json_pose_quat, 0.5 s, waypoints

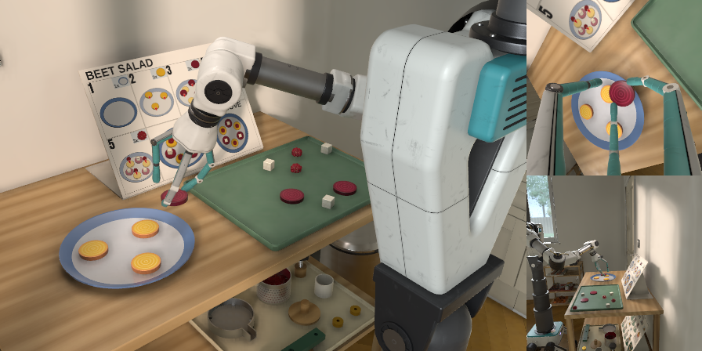R 616 -13 92, 43 14 -89, -85 -29 -45, 56, tips 0 -34 199, 30 17 199, -31 17 200. Base. Camera -251 497 686, 65 -58 -49, -65 -76 2
{"arm": {"position": [0.616, -0.013, 0.092], "rotation": [0.186, -0.791, 0.568, -0.135], "gripper": 0.056, "thumb": [0.000, -0.034, 0.199], "index": [0.030, 0.017, 0.199], "middle": [-0.031, 0.017, 0.200]}, "base": [0.000, 0.000, 0.000]}

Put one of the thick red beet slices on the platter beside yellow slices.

{"arm": {"position": [0.584, 0.123, 0.083], "rotation": [0.204, -0.851, 0.471, -0.110], "gripper": 0.041, "index": [0.021, 0.016, 0.198], "middle": [-0.020, 0.015, 0.198]}}
